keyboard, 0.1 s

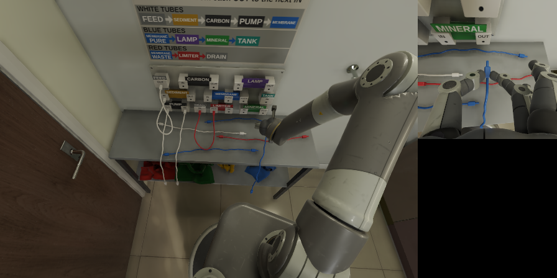R 300 865 581, 12 78 62, 99 -4 -14, 7, tips 0 -16 175, 30 95 176, 0 14 177, -30 95 176. Base. Head 22 60. Camera 1781, 0 86 50, 100 0 0

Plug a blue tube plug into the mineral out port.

> a1 f8 w16 x7
